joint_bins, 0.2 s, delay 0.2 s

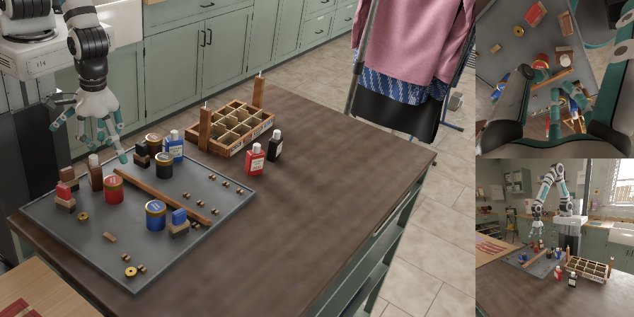R joints 16 17 130 1 33 -112, 440 -104 1045, 0 1 -100, -9 100 1, 27, tips 0 -22 147, 113 -37 129, 13 17 147, -13 17 147, -108 -35 134. Torso joints 822. Base. Camera 1215 -725 1683, -43 70 -57, 82 57 9

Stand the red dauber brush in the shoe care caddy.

143 141 121 126 120 114 44 128 128 128 128 128 128 128 128 128 128 128 128 128 128 128 128 128 128 128
